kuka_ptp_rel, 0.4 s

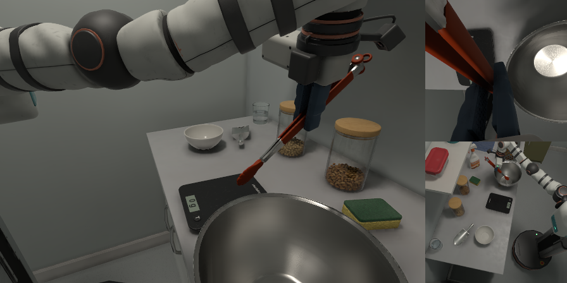R joints 82 53 27 -156 111 -35, 476 -497 267, 22 18 -96, -12 -97 -21, 11. Torso joints 857. Camera 159 -681 390, 52 74 -42, 81 -59 -3

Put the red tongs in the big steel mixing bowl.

PTP_REL {A1 -10.03, A2 2.47, A3 3.41, A4 1.24, A5 -3.20, A6 -23.61}
GRIP(0.2)
